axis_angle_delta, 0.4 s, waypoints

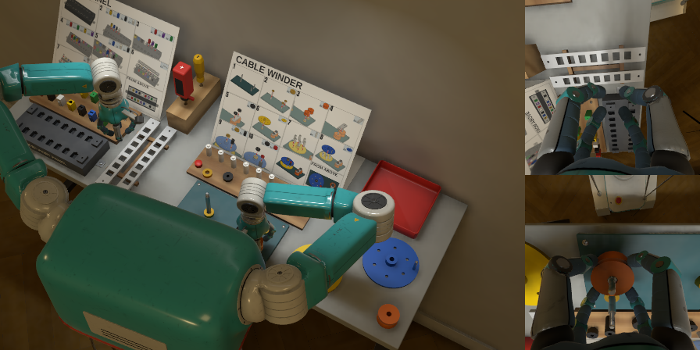R 304 -106 51, 0 0 -100, 80 60 0, 54, tips 0 -34 123, 33 0 123, 0 33 123, -33 0 123. L 409 326 185, -1 0 -100, -84 -54 1, 28, tips 0 21 123, 21 0 123, 0 -21 123, -21 0 123. Base. Camera -544 -460 1675, 53 21 -82, 37 -93 1

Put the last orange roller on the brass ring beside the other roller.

right position: 0.0 0.0 0.5; gripper: 6.2; thumb: 0.0 -0.4 0.0; index: 0.4 0.0 0.0; middle: 0.0 0.4 0.0; ring: -0.4 0.0 0.0
left position: 0.0 0.0 0.0; gripper: 2.8; thumb: 0.0 -0.1 0.0; index: 0.0 0.0 0.0; middle: 0.0 0.0 0.0; ring: 0.0 0.0 0.0
base: 0.0 0.0 0.0
